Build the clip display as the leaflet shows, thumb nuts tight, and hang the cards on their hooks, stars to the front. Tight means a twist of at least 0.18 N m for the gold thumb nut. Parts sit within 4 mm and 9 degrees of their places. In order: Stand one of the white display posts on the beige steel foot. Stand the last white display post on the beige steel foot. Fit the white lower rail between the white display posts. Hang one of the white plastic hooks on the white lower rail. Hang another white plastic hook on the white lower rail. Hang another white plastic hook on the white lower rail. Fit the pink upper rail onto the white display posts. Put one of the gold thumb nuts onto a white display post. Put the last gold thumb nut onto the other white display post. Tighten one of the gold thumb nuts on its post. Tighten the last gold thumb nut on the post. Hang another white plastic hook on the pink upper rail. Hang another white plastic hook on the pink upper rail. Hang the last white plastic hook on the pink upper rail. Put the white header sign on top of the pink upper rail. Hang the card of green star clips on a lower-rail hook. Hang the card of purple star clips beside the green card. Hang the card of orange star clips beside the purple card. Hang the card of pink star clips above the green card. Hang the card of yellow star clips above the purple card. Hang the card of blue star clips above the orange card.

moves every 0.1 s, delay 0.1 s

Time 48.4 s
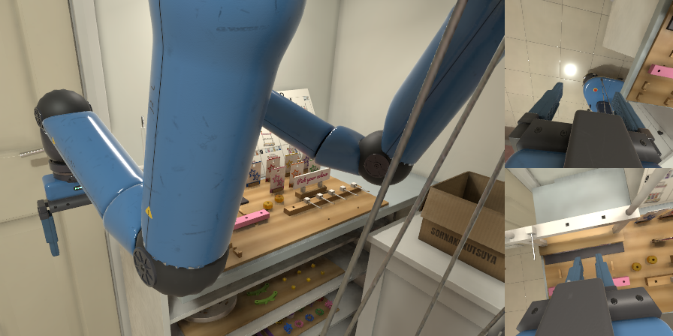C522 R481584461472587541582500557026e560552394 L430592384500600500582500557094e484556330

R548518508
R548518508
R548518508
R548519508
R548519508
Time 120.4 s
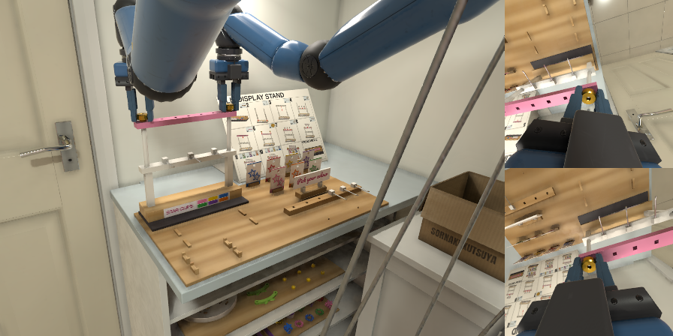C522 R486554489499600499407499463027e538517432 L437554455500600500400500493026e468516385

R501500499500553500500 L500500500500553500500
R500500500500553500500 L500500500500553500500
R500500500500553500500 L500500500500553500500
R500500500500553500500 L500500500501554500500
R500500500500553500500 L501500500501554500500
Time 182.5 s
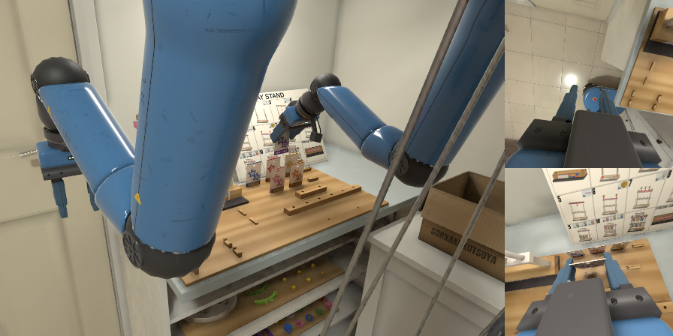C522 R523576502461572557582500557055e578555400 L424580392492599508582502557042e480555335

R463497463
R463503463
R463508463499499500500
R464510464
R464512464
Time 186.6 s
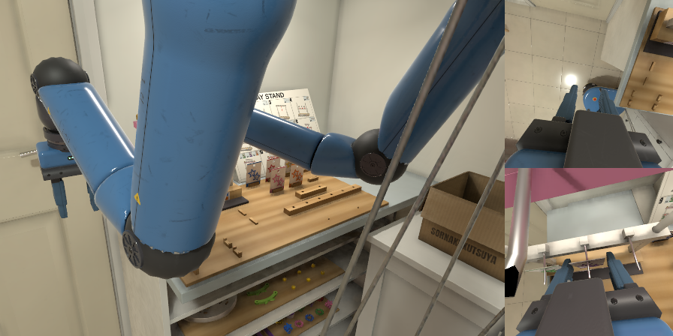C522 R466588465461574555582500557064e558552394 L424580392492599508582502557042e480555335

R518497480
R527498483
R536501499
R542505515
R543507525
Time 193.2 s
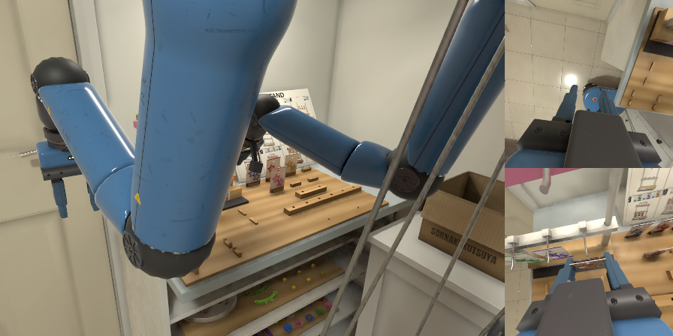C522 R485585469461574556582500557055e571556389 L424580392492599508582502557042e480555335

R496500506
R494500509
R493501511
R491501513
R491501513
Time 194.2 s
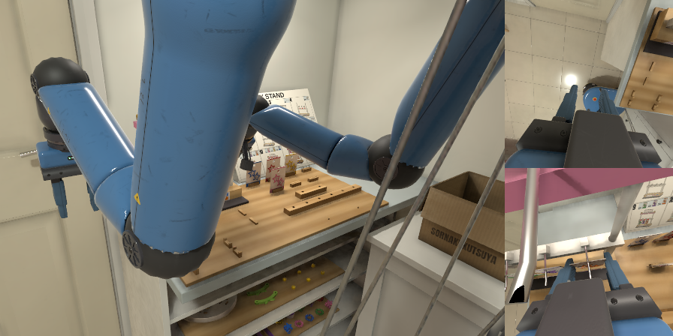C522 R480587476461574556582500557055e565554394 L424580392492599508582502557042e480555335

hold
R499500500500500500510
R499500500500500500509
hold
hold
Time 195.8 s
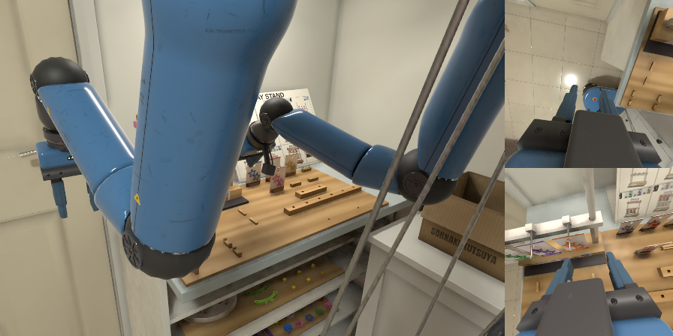C522 R495588471461574556582500557064e577558386 L424580391492599509582502557042e480555335

R537514529
R536513529501501500500
R535511527
R533510525501500501500
R527508521
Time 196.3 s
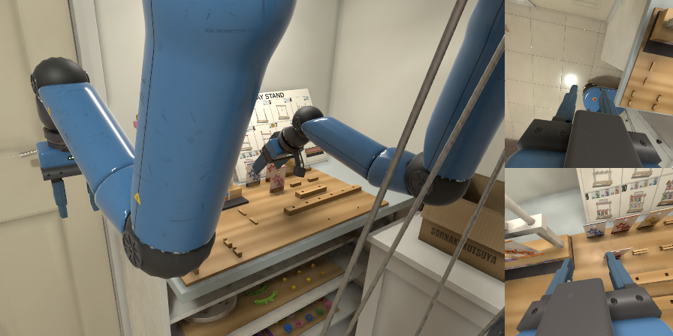C522 R515595487461573556582500557064e581558387 L424580392492599508582502557042e480555335

R521507516
R514504511
R509503507
hold
hold
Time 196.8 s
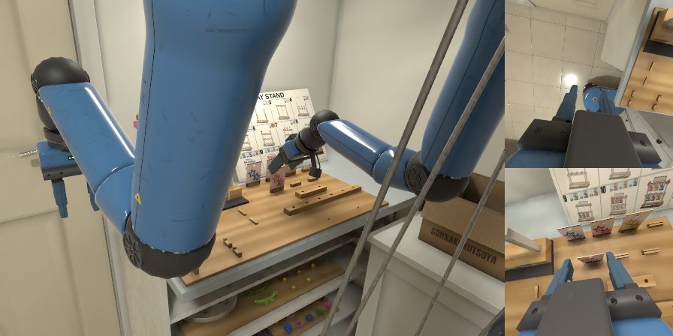C522 R525599496460573556582501557064e582558390 L424580392492599508582502557042e480555335

hold
hold
R499505502
R497510505501500500500
R495515507
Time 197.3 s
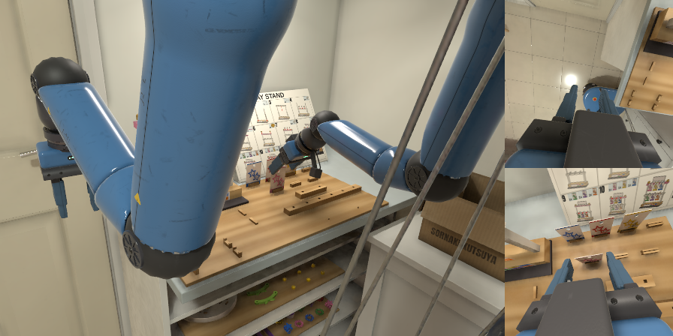C522 R525599496461573556582500557064e582558390 L424580391492599508582502557042e480555335

R495517508501500501460
R496514506501500501460
R498509504501500500460
R499504501
R500501500500500500460
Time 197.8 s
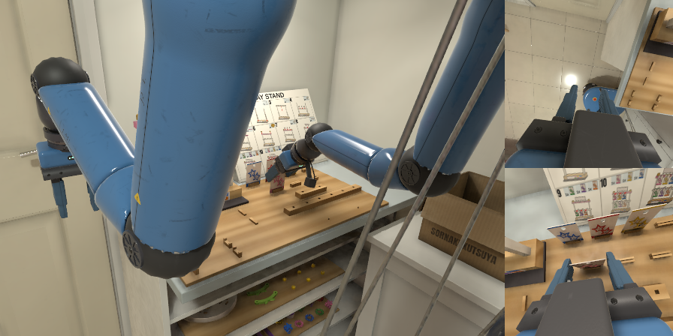C522 R522607500460571558582500557058e580557394 L424580392492599508582502557042e480555335

R500501500500500500490
R500501500500500500490
R500501500500500500490
hold
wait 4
R500493500
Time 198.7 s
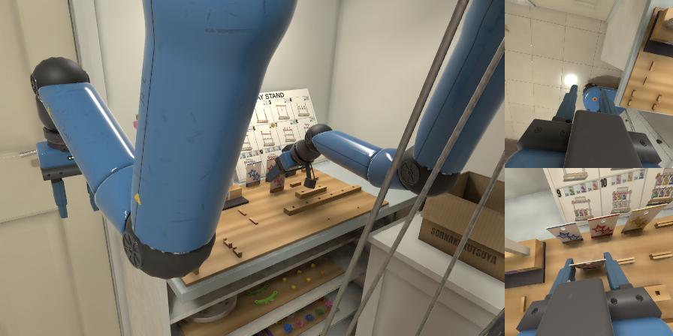C522 R522607500460571558582500557055e580557394 L424580391492599508582502557042e480555335

R499485499
R494476494
R486471488
R476471479
R468473472499500500500
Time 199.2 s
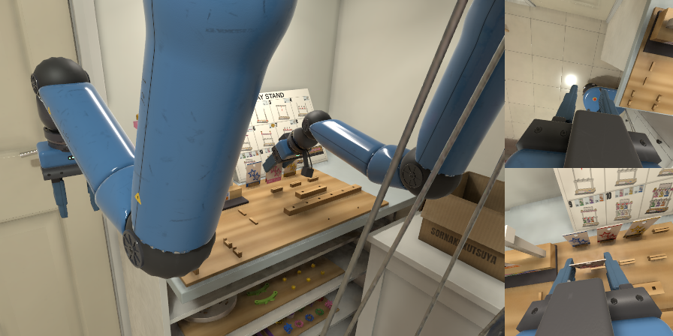C522 R518596496460571558582500557055e580557392 L424580392492599508582502557042e480555335

R464474469
R463475470
R464475470499500499500
R464474469
R464474469
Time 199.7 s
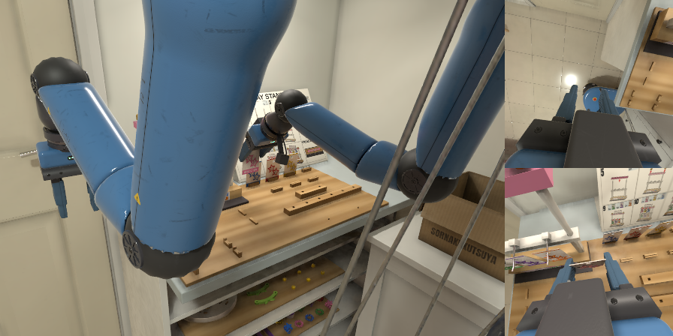C522 R499582478461572557583500556055e577557388 L424580392492599508582502557042e480555335

R464475469499499500500
R464475469
R464475469
R464475469499500500500
R464475470
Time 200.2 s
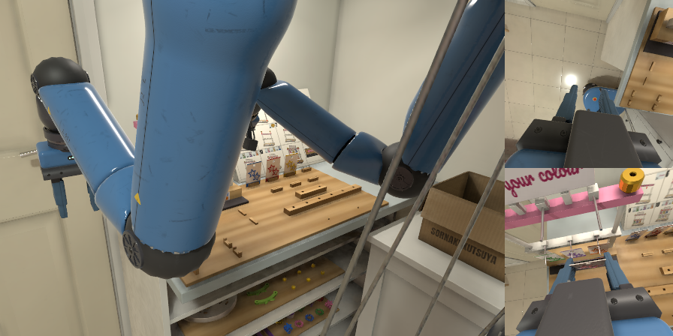C522 R480568460461573556582500557055e568556389 L424580392492599508582502557042e480555335

R463476472499500499500
R463479475
R465485485
R469492495
R478497500
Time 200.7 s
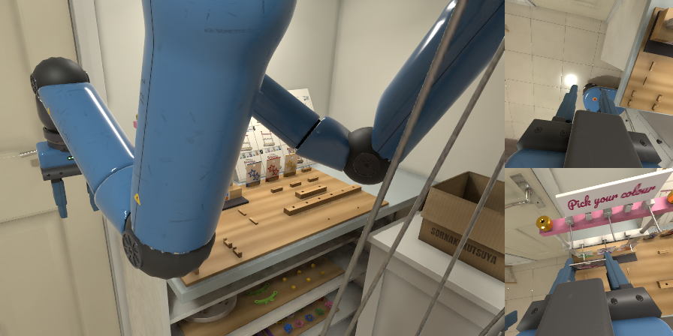C522 R461558448462574556583500556055e552550390 L424580391492599508582502557042e480555335

R488499502
R495500501
R499500500
hold
hold
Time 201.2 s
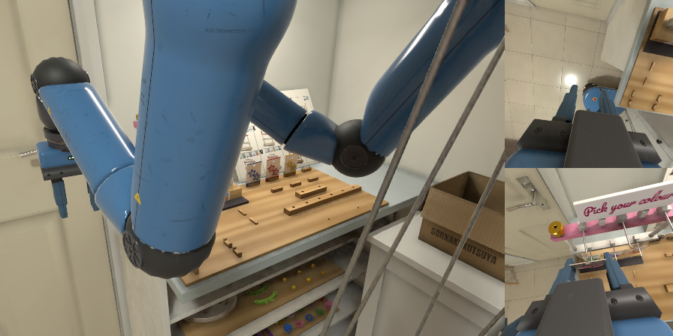C522 R456558448462574556582500557055e546547391 L424580392492599508582502557042e480555335

R498499503
R495499507499500500500
R493500510
R493501512
R492501513
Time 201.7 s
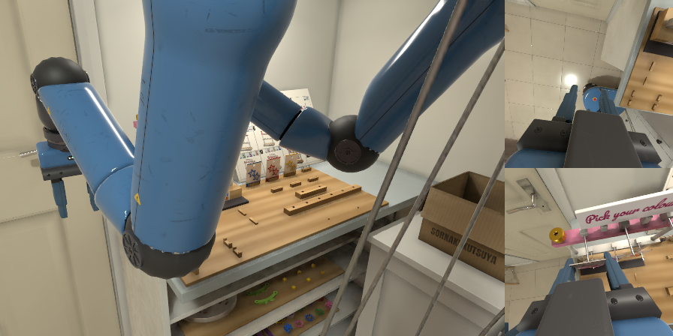C522 R453558451462574555582500557055e544546392 L424580392492599508582502557042e480555335

R492500513
R495503508
R498504502
R500503499
hold
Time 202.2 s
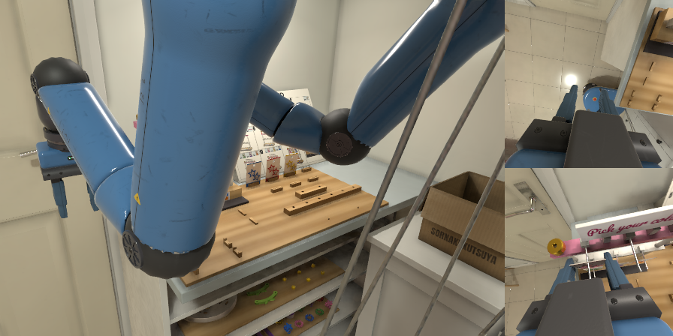C522 R450559456462574555582500557055e542544395 L424580392492599508582502557042e480555335

hold
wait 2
R500500500500500500510
R500499500500500500509
hold
hold
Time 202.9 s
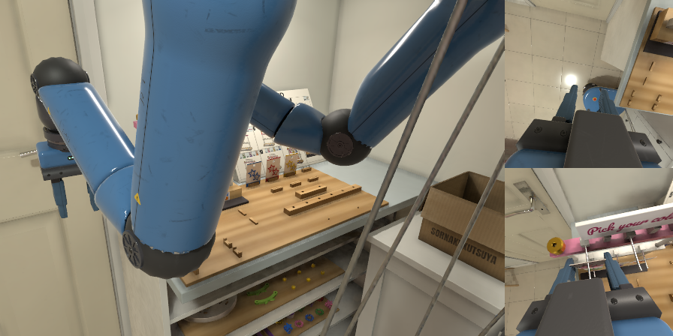C522 R450559456462574555582500557055e542544395 L424580392492599508582502557042e480555335

hold
hold
R502500498
R505499493
R511498486
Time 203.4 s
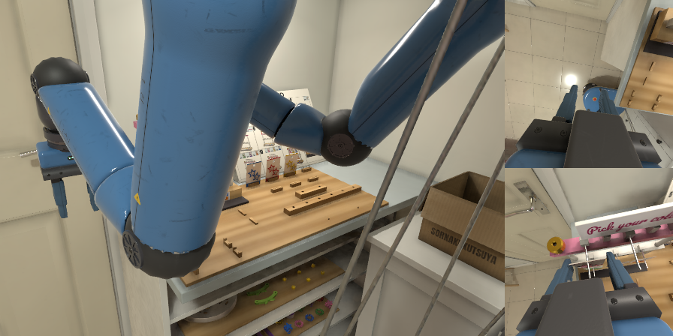C522 R451559455462574555582500557064e542544395 L424580392492599508582502557042e480555335

R519497480
R527501484
R534508502
R538514521
R537517531501500500500
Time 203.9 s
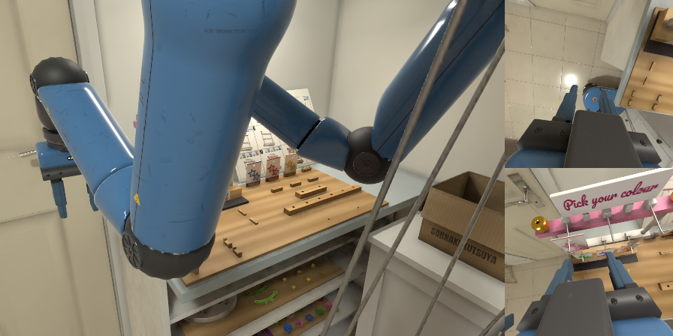C522 R464561451462574555582501557064e552550391 L424580391492599509582502557042e480555335

R535517534
R535517534
R534517533
R534517533
R535516533
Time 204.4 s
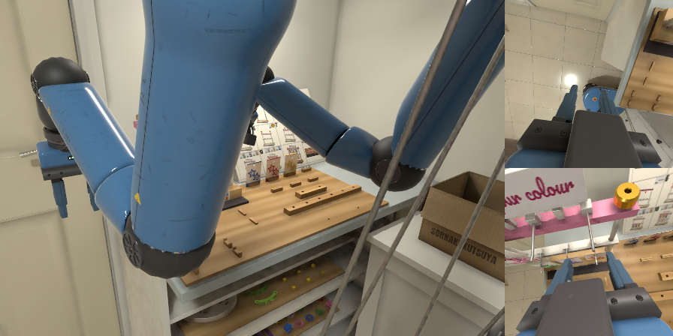C522 R483570470461574555582500557064e565554392 L424580392492599508582502557042e480555335

R535517533
R535517534
R535517534501500500500
R535517533
R535517533
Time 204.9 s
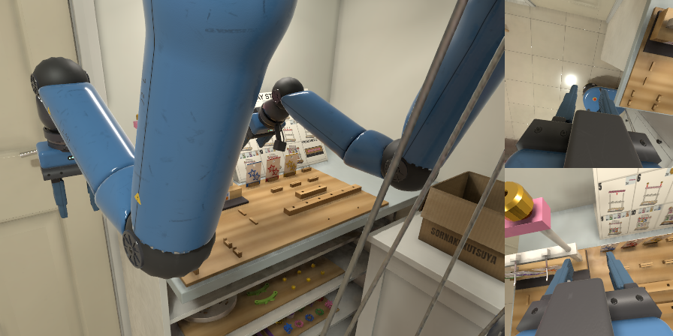C522 R502580490461573556582500557064e572555395 L424580392492599508582502557042e480555335

R534516533
R534516534501500501500
R534516534
R535517534
R535517533
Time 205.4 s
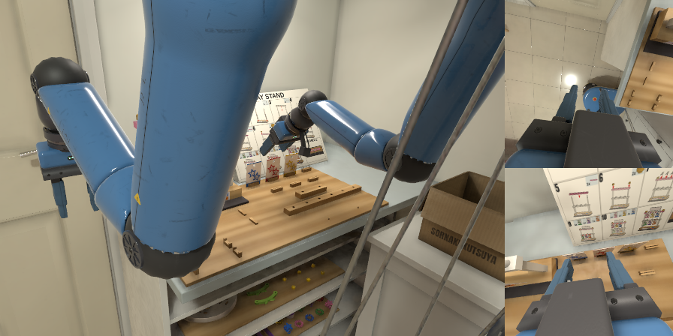C522 R520589509460573556582500557064e576554402 L424580392492599508582502557042e480555335

R533516531
R530514529
R525512524
R520509518
R513505511
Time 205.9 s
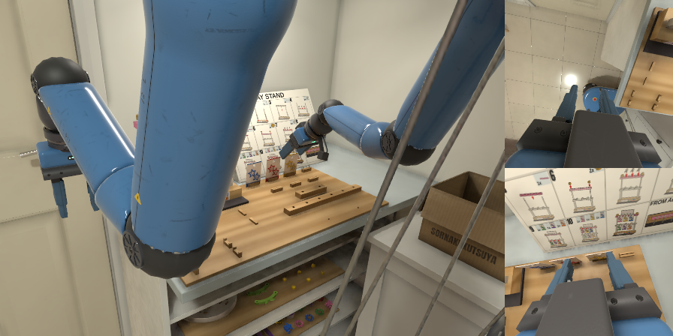C522 R536597525460572556582500557064e579550414 L424580392492599508582502557042e480555335

R507502506
hold
hold
hold
R500500500
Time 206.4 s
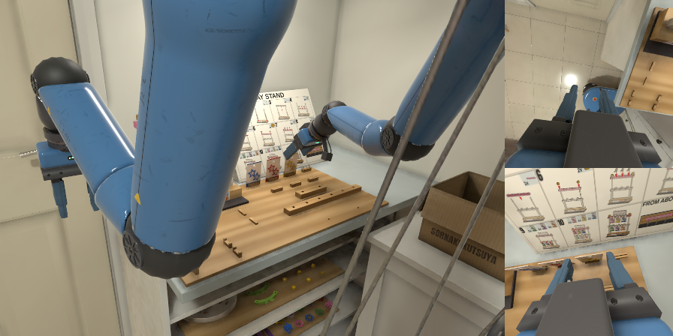C522 R538598527461572557582500557064e579549416 L424580392492599508582502557042e480555335

R500502501
R498506503501500500500
R496512505
R495516508501500501500
R495516509501500501460
R497512506501500500460
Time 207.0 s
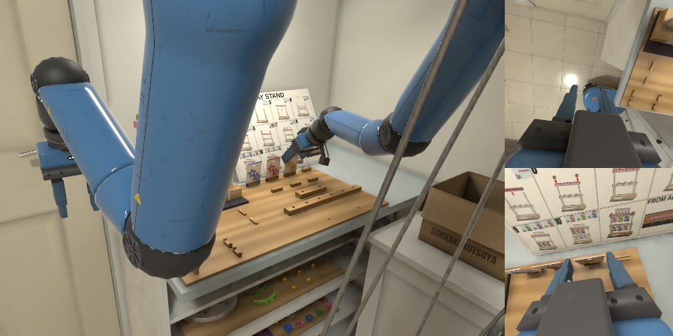C522 R537603530460572557582500557064e578547419 L424580391492599508582502557042e480555335

R498507503500500500460
R500503501500500500460
R500502500500500500490
R500502500499500500490
R500502500499500500490
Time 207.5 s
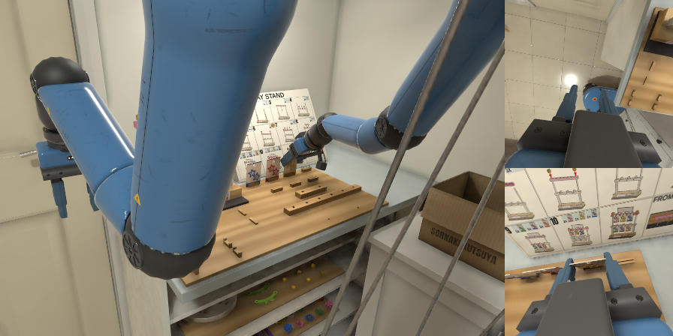C522 R536607532460571558582499557056e578545422 L424580391492599509582502557042e480555335

hold
hold
hold
hold
R500495500
R500487499
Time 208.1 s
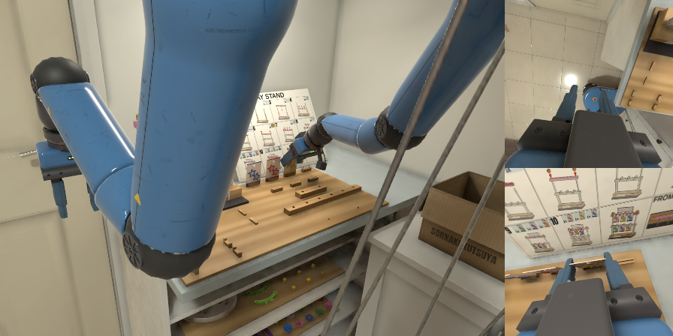C522 R536606532460571558582500557055e578545422 L424580391492599508582502557042e480555335

R501476494
R502468487
R497467476
R490470467
R480475463499500500500
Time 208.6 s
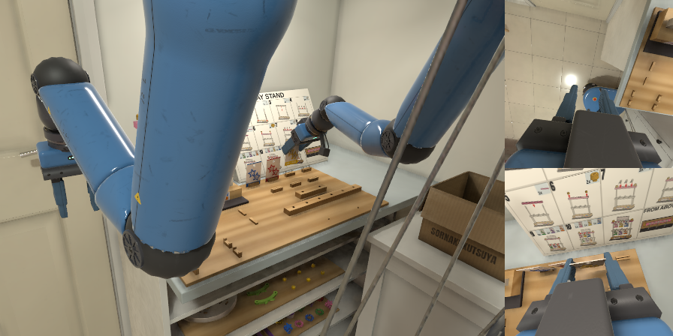C522 R535592524460571558582500557055e579550415 L424580392492599508582502557042e480555335

R471479464
R467481465
R467482464
R468481464499500500500
R468481464
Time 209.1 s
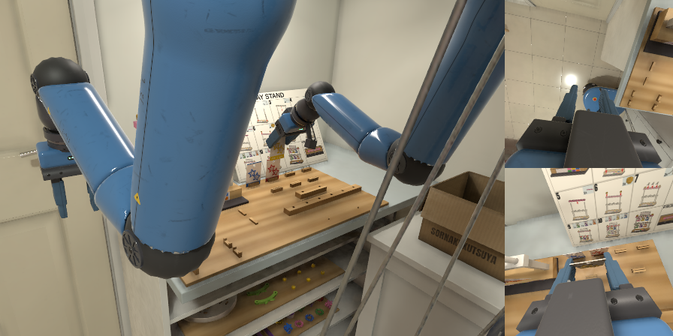C522 R520581504461572557582500557055e577555401 L424580392492599508582502557042e480555335

R468481465
R467481465499500499500
R467481465
R467481465
R468482465
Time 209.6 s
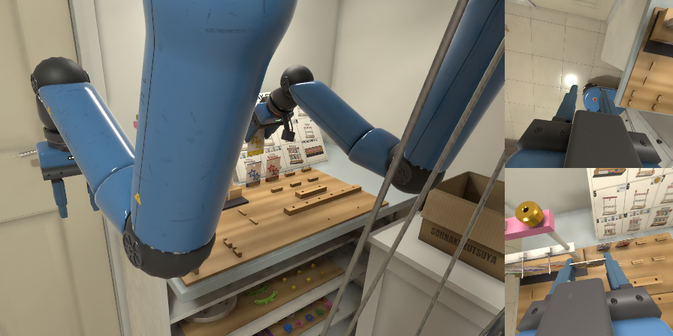C522 R503570484462573556583500556055e574556394 L424580392492599508582502557042e480555335

R468481465
R468481465499499500500
R468481465
R467482468
R466485474499500499500
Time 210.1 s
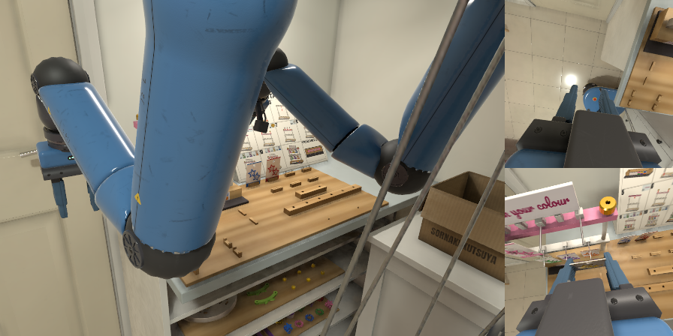C522 R486560464461573556582500557055e567555391 L424580392492599508582502557042e480555335

R468490485
R471496495
R480499500
R488499501
R495500501
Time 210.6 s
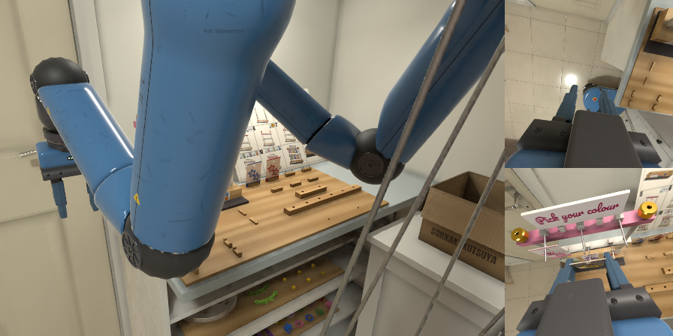C522 R471557458462574555582499557055e556551393 L424580392492599508582502557042e480555335

hold
hold
hold
R498500503
R496500506501499501500
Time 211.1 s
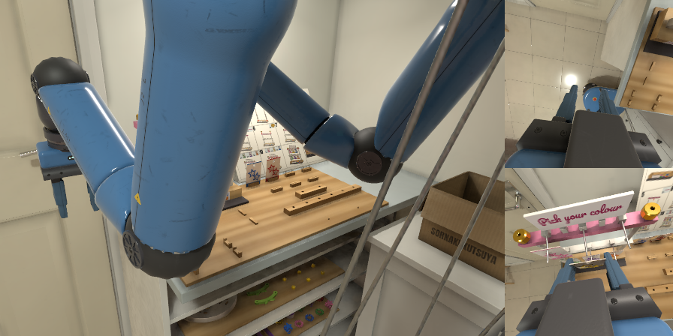C522 R470557458462574555582500557055e555551393 L424580391492599508582502557042e480555335

R494500509
R493501511
R492501513
R491501513
R494502508
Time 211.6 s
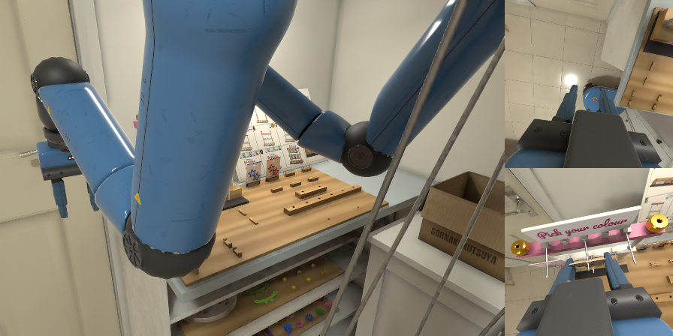C522 R466557464461574555582500558055e553549396 L424580392492599508582502557042e480555335

R499504502
R501503500
hold
hold
hold
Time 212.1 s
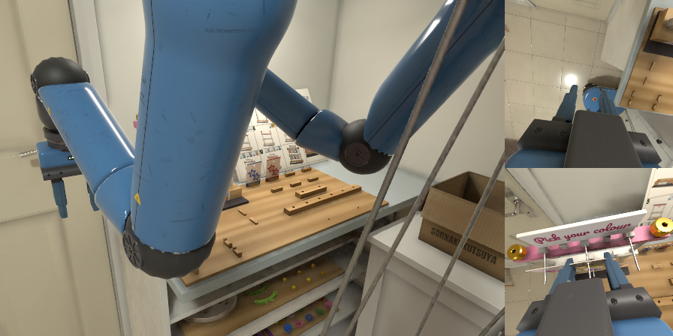C522 R465559466461573555582500558055e552548397 L424580392492599508582502557042e480555335

hold
R500500500500500500510
R500500500500500500509
hold
hold
R501499497
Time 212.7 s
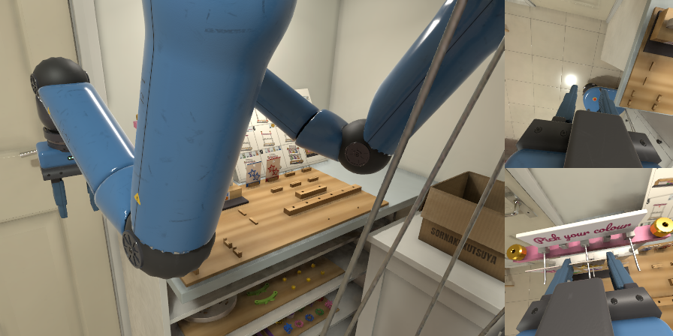C522 R465559466461574555582500558065e552548397 L424580392492599508582502557042e480555335

R505498492
R511498486
R518499480
R525503483
R531515498
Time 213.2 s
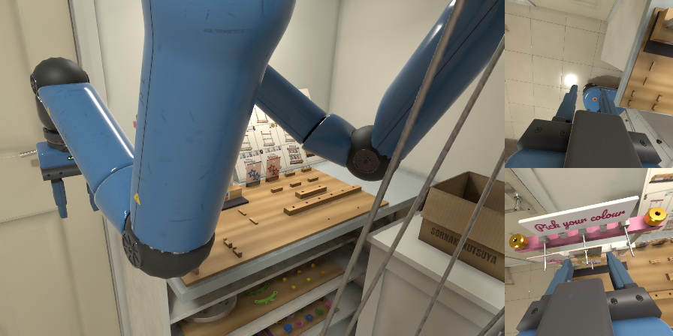C522 R470558460461573555582500558064e556551393 L424580392492599508582502557042e480555335

R534525514
R533529524500501500500
R531530528
R529530528
R529530527501500501500
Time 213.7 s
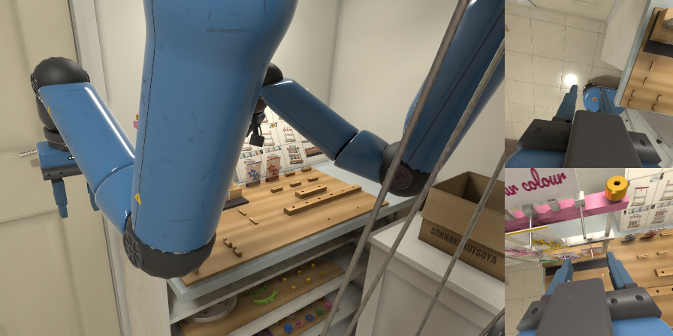C522 R487571468461573556582500557064e570556390 L424580392492599508582502557042e480555335

R530529527
R528528530
R524528533
R520527536
R514524538501500500500
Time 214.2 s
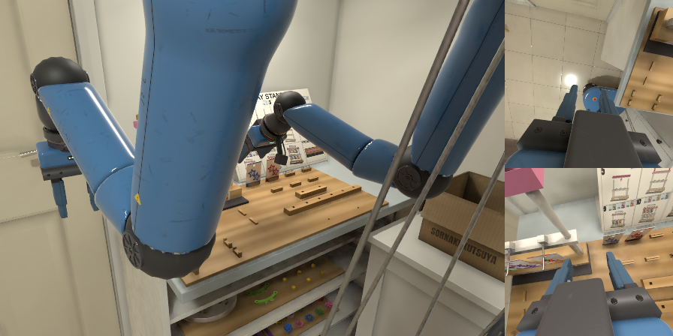C522 R501587485460573556582500557064e576557391 L424580391492599509582502557042e480555335

R509520537
R506516531
R504511524
R502506515
R501503508
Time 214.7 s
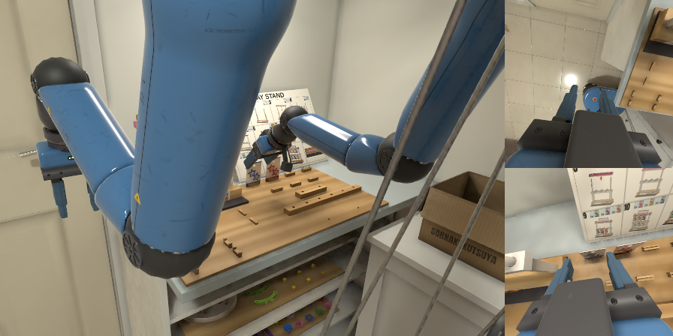C522 R506598503460572557582500557064e572554402 L424580392492599508582502557042e480555335

R501501503
R500499501
hold
hold
R498505502
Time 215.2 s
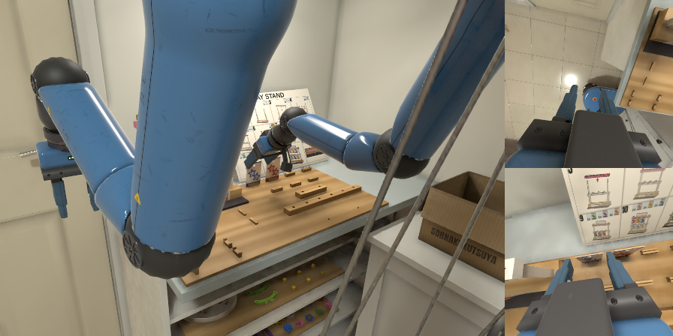C522 R506599505460572557582500557064e572553404 L424580392492599508582502557042e480555335

R497510505501500501500
R496515507
R495517508501501501460
R495514507501500501460
R497509504501500500460
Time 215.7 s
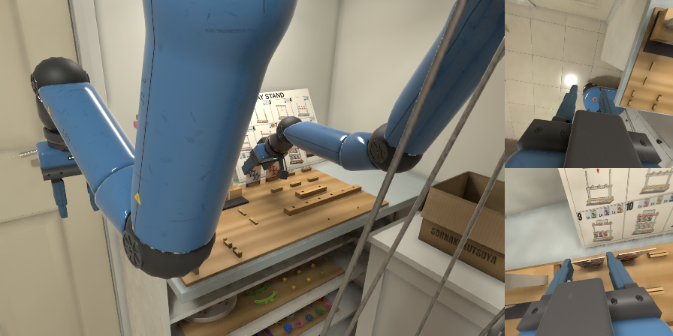C522 R504605509460571558582500557064e570551407 L424580392492599508582502557042e480555335

hold
R500500500500500500500
R501500500500500500460
R501500500500500500490
R500500499500500500490
R500500499500500500490
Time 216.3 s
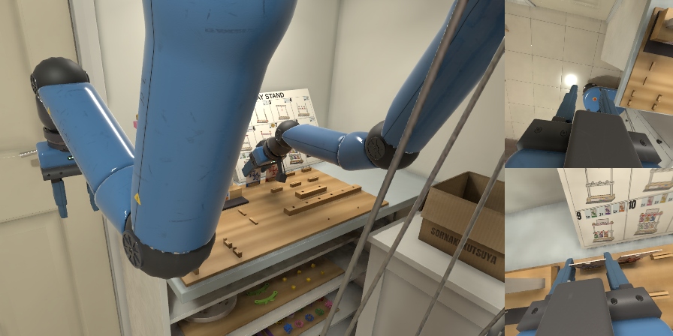C522 R504607509460570559582500557055e569551408 L424580392492599508582502557042e480555335

hold
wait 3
R500492500
R500484499
R500474494
R500469487
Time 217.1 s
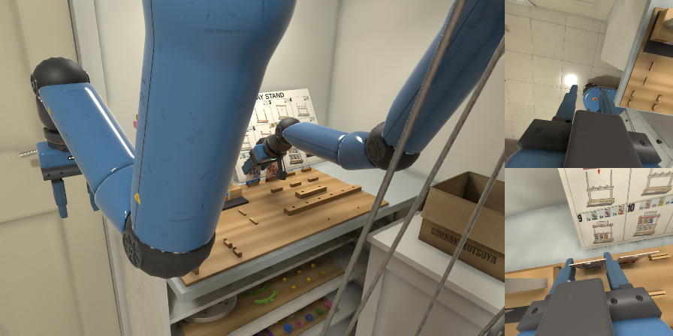C522 R504604509460570558582500557055e569551407 L424580392492599508582502557042e480555335

R500466477499500500500
R498465468
R495466464499500499500
R493466464
R491465465
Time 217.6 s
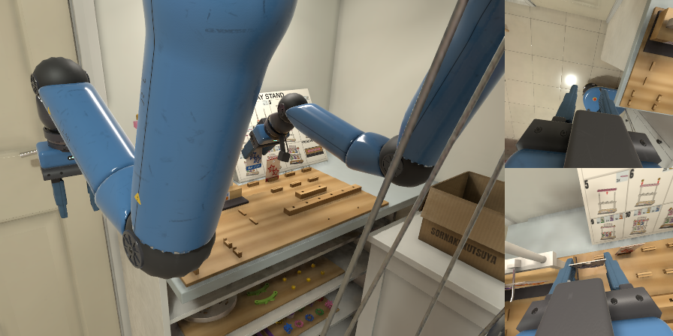C522 R503586496460571558582500557055e573555397 L424580392492599508582502557042e480555335

R488465465499500500500
R487465466
R486465466499500499500
R483467469498500499500
R480470473
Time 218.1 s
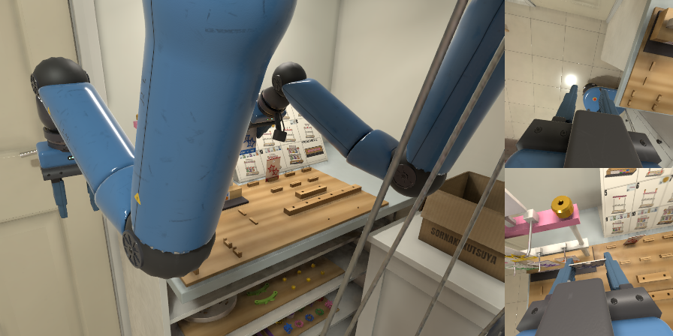C522 R498567476461572557582500557055e573556391 L424580392492599508582502557042e480555335

R477480483
R475489494
R480496500
R488499502
R494500501
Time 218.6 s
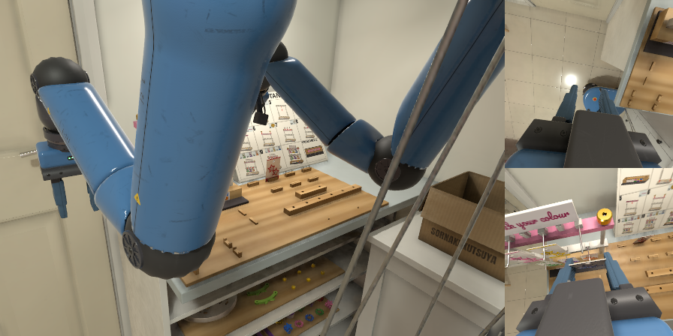C522 R487557469461573556583500556055e565554394 L424580391492599508582502557042e480555335

hold
hold
hold
R498500503499500499500
R496500507
